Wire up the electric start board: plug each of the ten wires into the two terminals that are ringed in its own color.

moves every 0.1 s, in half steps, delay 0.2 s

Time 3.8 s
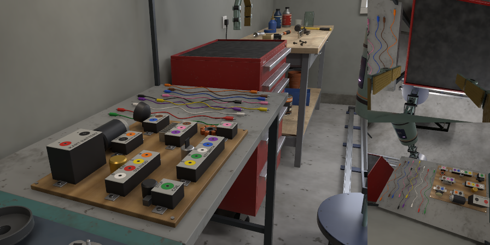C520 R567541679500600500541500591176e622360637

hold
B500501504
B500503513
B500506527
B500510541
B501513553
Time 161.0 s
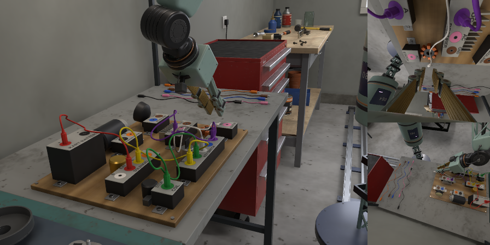C520 R518582500536575555417500555026e554427488

R512528519498500502500
R515538526496502502500
R515538526496502502500
R510536519
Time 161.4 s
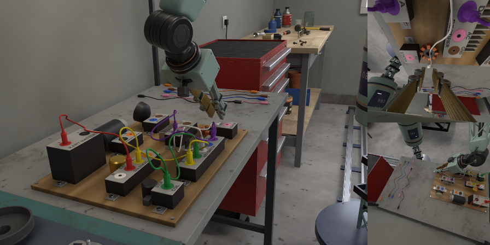C520 R520586503536576554417499555026e554427488

R507524509
R504516504
R502508502
hold
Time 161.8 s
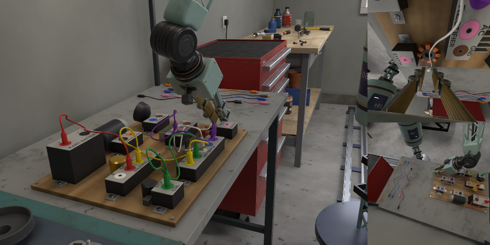C520 R522592506536577553417500556026e552430490

R500502500
R500500500500500500473
hold
hold
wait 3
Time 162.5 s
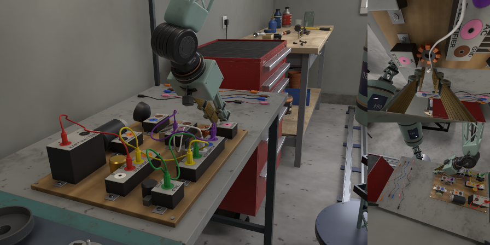C520 R522593506536577553417500556026e551430490

hold
hold
hold
hold
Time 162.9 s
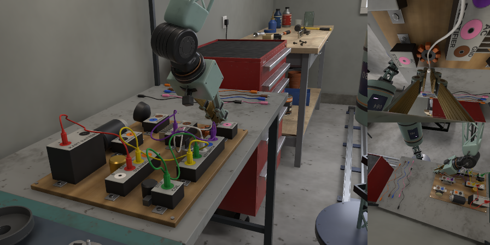C520 R522593506536577553417500556012e551430490

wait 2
R500488500
R500474498498500502500
R496446496497504506500
R491422489497512512500
R477404467494520519500
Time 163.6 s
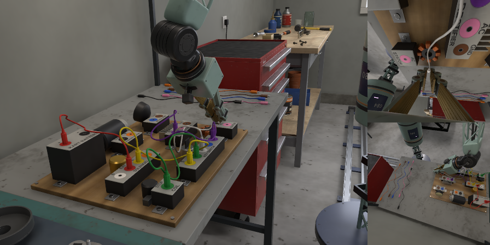C520 R522591506535577553417500556011e552428491

R462398446493524523500
R450404424493526527500
R443416413493530529500
R439426407490532533500
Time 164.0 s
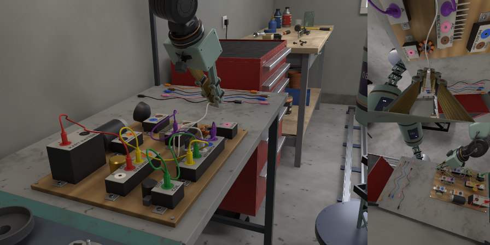C520 R517572500530584546425491565011e560411494

R436434403490534537500
R434446399490534539500
R433456394488534539500
R433468394488534539500
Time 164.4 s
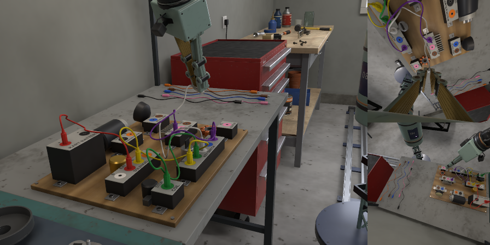C520 R505556481519592536445480581011e568401492

R435476393488534541500
R435482391487532543500
R435486389487532543500
R433488388487534543500
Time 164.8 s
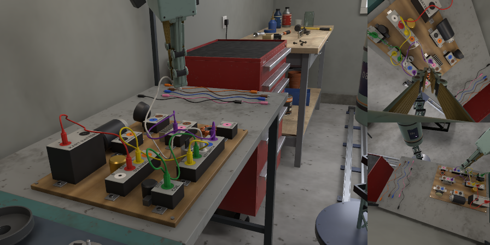C520 R491548459502596527474474593011e573399487

R432492386489534543500
R432498384489532543500
R434510384490530541500
R444548400490528539500
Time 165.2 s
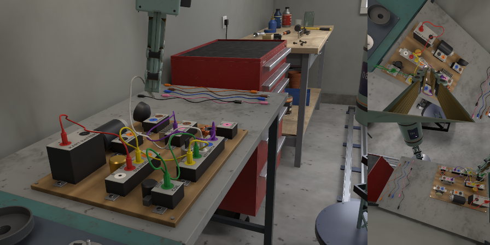C520 R478545437481596523505478597011e576403476

R456586421490526539500
R473614453492522537500
R490614477493518531500
R501598492494512521500
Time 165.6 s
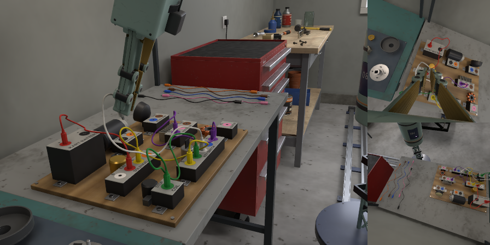C520 R466553416464590524531488594011e576419462

R504576498495508514500
R504550500
R502532500
R500518502
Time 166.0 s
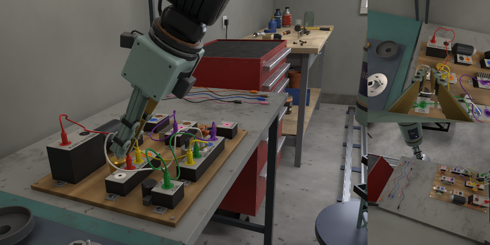C520 R465572413452584525543497590011e576430454

hold
R500504500
hold
hold
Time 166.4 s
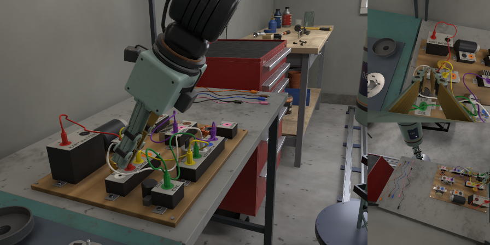C520 R465577413451584525543498590011e575432454

hold
hold
R502506498
R504510496
R502512496
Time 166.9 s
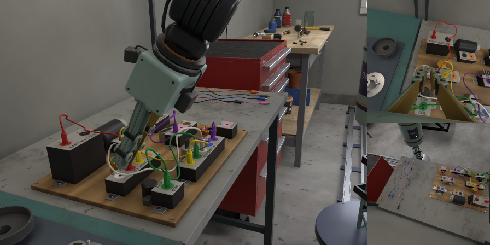C520 R466577413452584525543498590011e575433454

R498510500
R496508502
R496508504
R498508502
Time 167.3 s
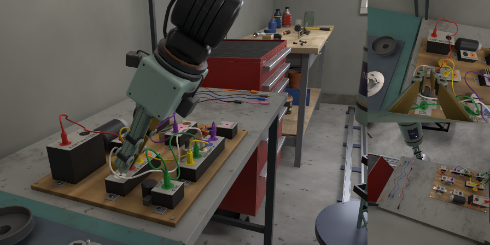C520 R466579412451584525543498590011e575434453

R500512500
R500514500
R500518500
R500520500
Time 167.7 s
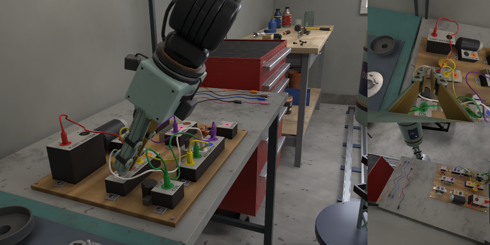C520 R465581413452584525543498590011e574435453

R500522500
R500524502
R500526502
R500522502
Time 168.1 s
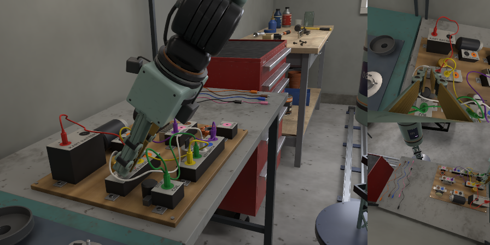C520 R465582412451583526543498590011e574436452

R500518502
R500512502
R500506502
R500504500
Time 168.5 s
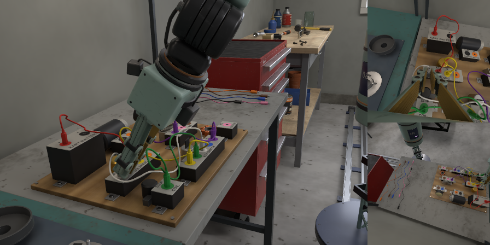C520 R465583412450583525543498590011e574437452

hold
hold
R500502500500500500510
R498498500
